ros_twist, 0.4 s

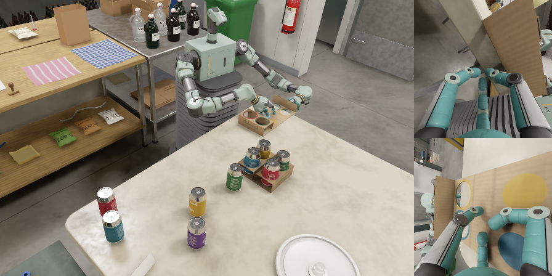R 553 58 929, 32 68 -66, -28 -60 -75, 14, tips 0 -7 150, 17 9 108, -17 9 108. L 537 190 880, 17 -97 -18, 3 -17 98, 11, tips 0 13 147, 12 -7 147, -12 -7 147. Base. Camera 1589 -1230 2012, -61 48 -63, 59 81 5

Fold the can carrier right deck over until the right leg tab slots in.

right_twist: {linear: {x: 0.000, y: 0.000, z: 0.000}, angular: {x: 0.00, y: 0.00, z: 0.00}}
right_gripper: {position: 0.013}
right_thumb: {thumb_x: 0.000, thumb_y: 0.011, thumb_z: -0.008}
right_index: {index_x: -0.001, index_y: 0.000, index_z: -0.003}
right_middle: {middle_x: 0.000, middle_y: 0.000, middle_z: 0.000}
left_twist: {linear: {x: -0.017, y: -0.023, z: 0.058}, angular: {x: -0.02, y: -0.01, z: 0.02}}
left_gripper: {position: 0.011}
left_thumb: {thumb_x: 0.000, thumb_y: 0.000, thumb_z: 0.000}
left_index: {index_x: 0.000, index_y: 0.000, index_z: 0.000}
left_middle: {middle_x: 0.000, middle_y: 0.000, middle_z: 0.000}
cmd_vel: {linear: {x: 0.000, y: 0.000}, angular: {z: 0.000}}
